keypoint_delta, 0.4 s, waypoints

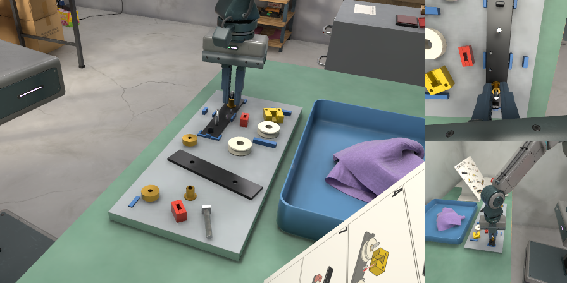R 50 352 700, 0 100 0, -97 0 24, 11. Camera 394, 2 55 84, 100 -3 0

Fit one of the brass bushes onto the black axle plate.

R500500500514500497487500503
